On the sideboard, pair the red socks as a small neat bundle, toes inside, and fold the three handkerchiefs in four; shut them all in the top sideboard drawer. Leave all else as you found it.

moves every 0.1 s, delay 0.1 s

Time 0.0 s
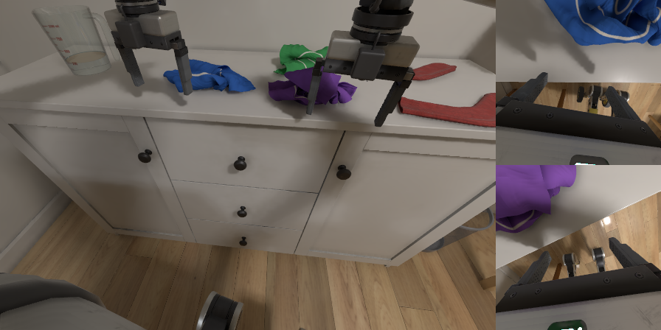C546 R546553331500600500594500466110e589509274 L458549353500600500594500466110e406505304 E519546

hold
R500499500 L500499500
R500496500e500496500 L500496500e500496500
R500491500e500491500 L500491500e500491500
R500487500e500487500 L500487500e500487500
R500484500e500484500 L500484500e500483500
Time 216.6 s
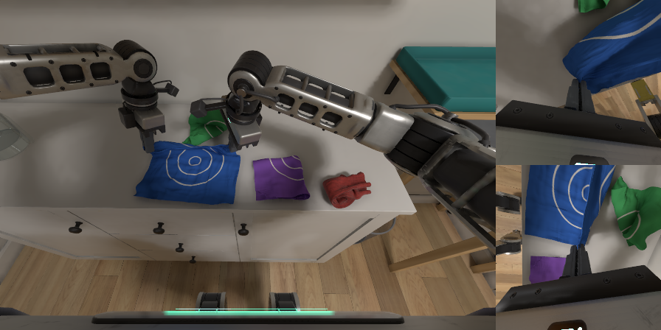C554 R492600334481597514462480590002e568557300 L437602335479596481567500426002e402529295 E500554

R499504486506501500500 L498504489498501502500
R500507486506500500500 L498506488498501502500
R500506487506500499500 L497506489498500502500
R499506486506501499500 L497506488498500503500
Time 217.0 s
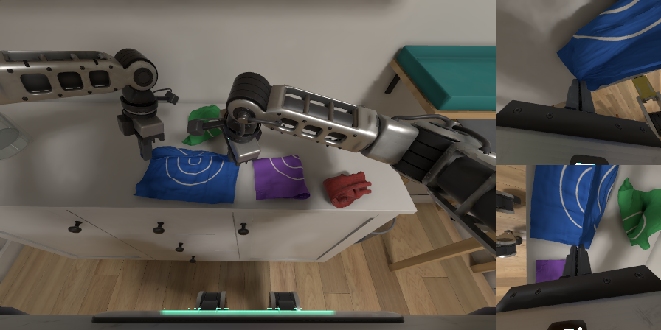C554 R492603328481596523463471588002e571561298 L436605330476595479566500425002e401531293 E500554

R499508486505501498500 L497507488498501503500
R500509487504502498500 L498508488498501502500
R500510487504502497500 L498509488498501502500
R499510488504502497500 L498509488
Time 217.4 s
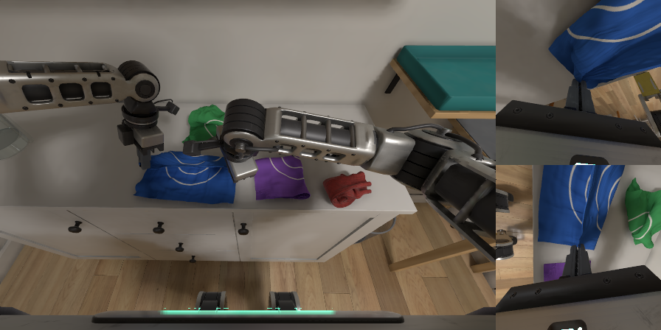C554 R491606322484594530465466587002e571564296 L435608325473593476566500425002e400532293 E500554

R499510488504502497500 L498509488499500502500
R500510488504502497500 L498509488499500502500
R500511487504502497500 L498509488498501502500
R499511487504502498500 L498509488498501502500
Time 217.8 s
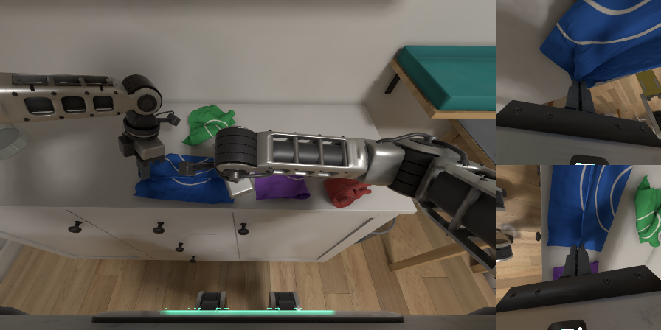C554 R491610317489593536466462586002e569567295 L435612320471592475566500425002e399534292 E500554

R499510488504502498500 L498509488498501502500
R500509489504502497500 L498508490499501502500
R500505493 L499505494
hold
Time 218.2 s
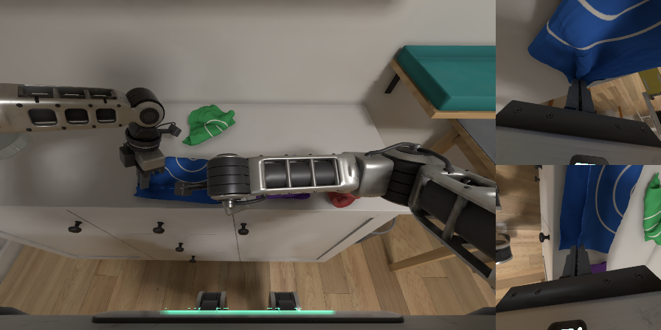C554 R490615312494591542467459585002e566570293 L434615315468591473565500424002e398536291 E500554

hold
R501501500
R500502498 L499502499
R500503496 L500503497
R500503496 L500504496
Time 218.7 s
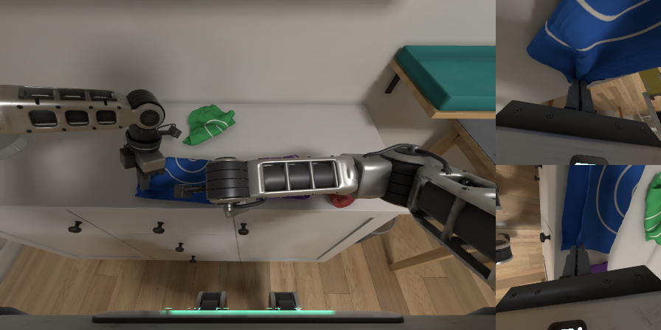C554 R490615311494591542467459585002e566570293 L434616315468591473565500424002e398536291 E500554

R500503496 L500504497
R499503496 L501504497
R499503496 L501503497
hold
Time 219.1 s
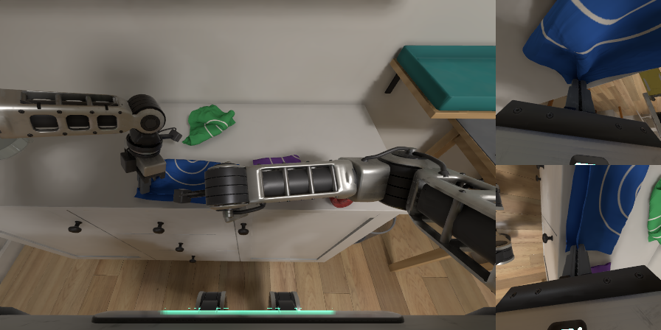C554 R490616309494591542467459585002e565571292 L434617313468591473565500424002e398537291 E500554

R500501499
L500500500
hold
R500500500500500500510 L500500500500500500510
R500499499500500500508 L500500500500500500507
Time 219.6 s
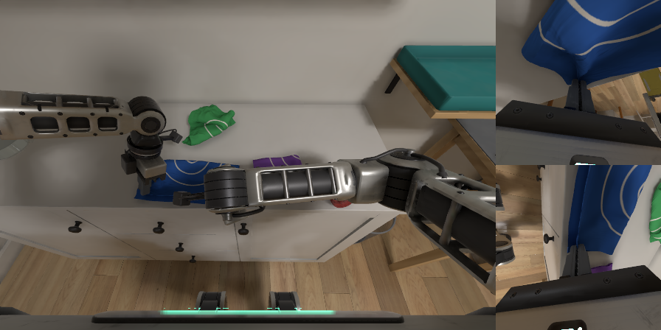C554 R490617309494591542467459585002e565572292 L434618313468591473565500424002e398537291 E500554

R500498499500500500507 L500500500500500500506
R500497499
R500497499500500500514 L500500500500500500509
R500498498 L500499500
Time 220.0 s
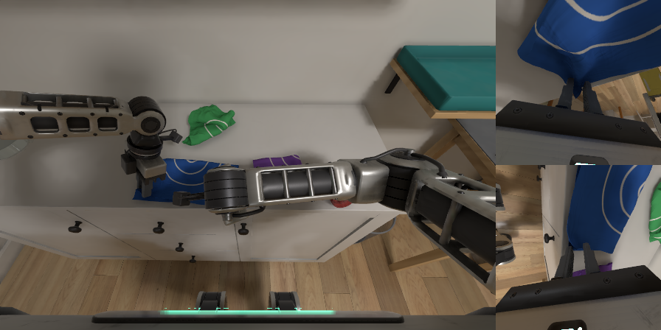C554 R490616308494591542467459585019e565572292 L434618313468591473565500424019e398537291 E500554

R500498498500500500504 L500499500500500500504
R500498498
R500496498 L500498500500499500503
R501492498499500501500 L500491500502497498500
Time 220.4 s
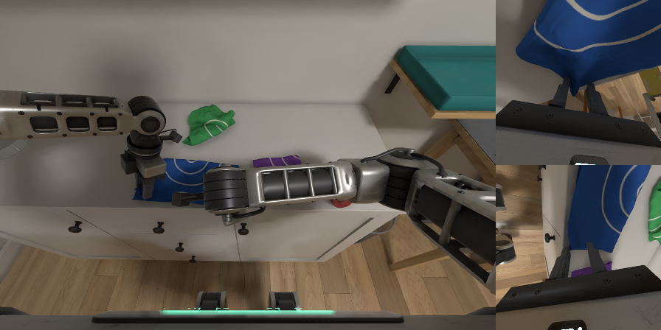C554 R490615307494591542467459585032e565572292 L434617313468591473565500424032e398537291 E500554

R503487499497500502505 L499484501504495496503e488487491
R504484500496499502500 L498481501506494495500e486488488
R504483499495499502503 L498481501506494494500e484489485
R504484499495500502500 L498481501505494494500
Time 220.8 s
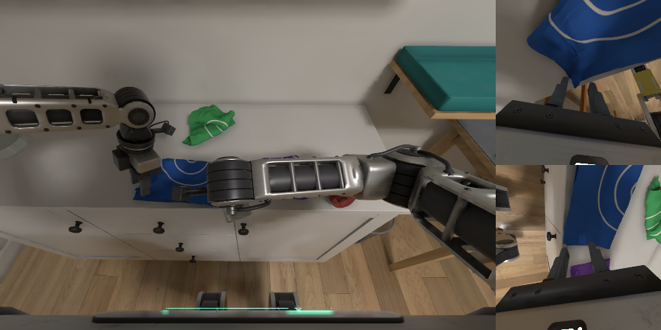C554 R491611307492592538467461586037e567570293 L434612313474594476569501428038e394534287 E500554

R504485499496500502500 L499482501505494495500
R502491500497499501500 L499489501503496497500
L500496500501499499503
R500500500500500500500 L500500500
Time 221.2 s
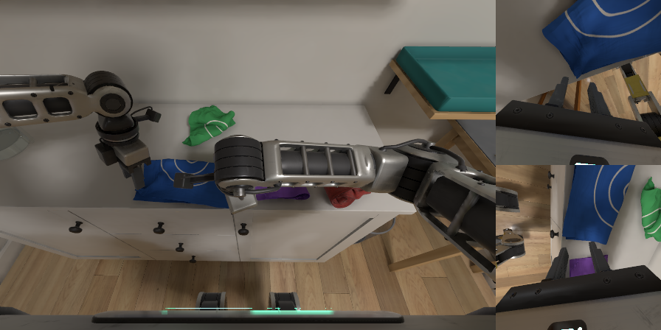C554 R492605307489594533467466588040e569569294 L433605314483597481575500434038e388531282 E500554

hold
hold
hold
hold
R499500499499499500500
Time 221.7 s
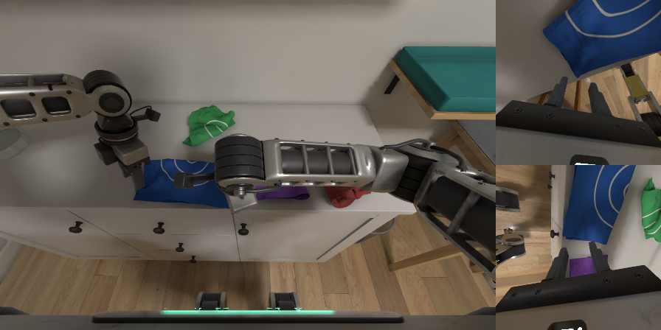C554 R492605306489594533467466588040e569569294 L433605313483597481575500433041e388531282 E500554

R499501497498498500500e501497502
R498502494497496500500e502496503
R498503492495493501500e503496502
R497504489494491501500e504497501
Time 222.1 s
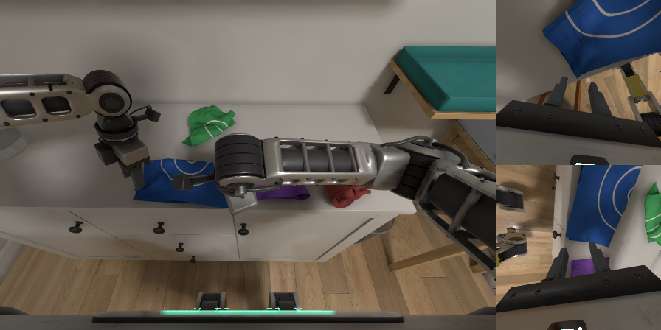C554 R492606305488595529463469588040e569567294 L433605313483597481575500433041e388531282 E500554

R496503487493490502500e505497501
R495503484491489503500e506496501
R495502482489487503500e507495502
R495501479488486504500e507494502
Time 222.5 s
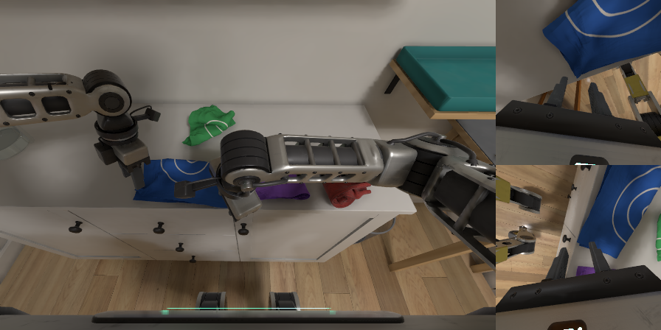C554 R490607299481597515451477584040e571566295 L433605313483597481575500433041e388531282 E500554

R495500476488486506500e509493502
R494497474487485508500e510492502
R493493473486485509500e510493501
R493489473485486511500e510492501
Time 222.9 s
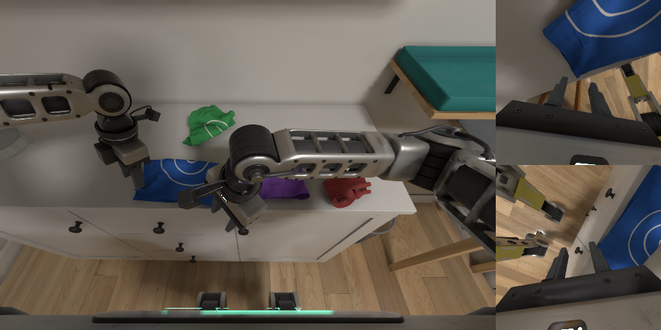C554 R487606288471595492435486575040e575563296 L433605313483597481575500433041e388531282 E500554

R492485473484487513500e511492501
R491481474484488515500e512491501
R490475476484490517500e512489501
R489470479485492519500e513489501
